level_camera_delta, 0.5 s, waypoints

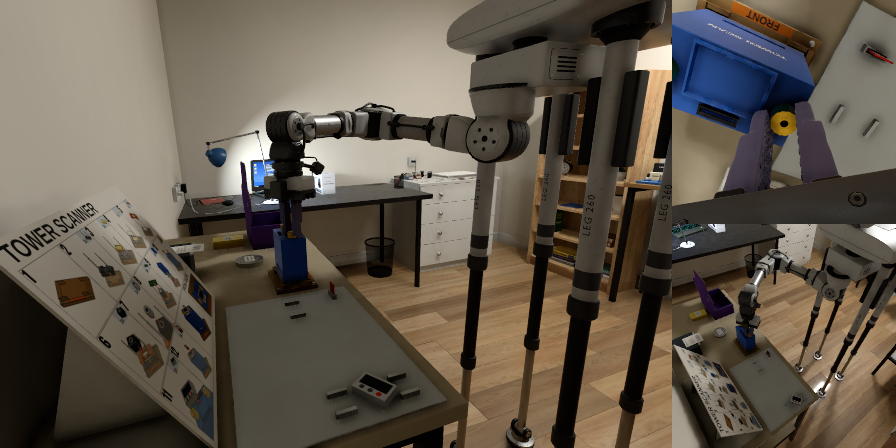R -107 199 751, 0 100 -2, 83 -1 -55, 18. Base. Camera 1160, -1 24 97, 100 3 0

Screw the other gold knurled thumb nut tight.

R500501500501621500482 B500500500
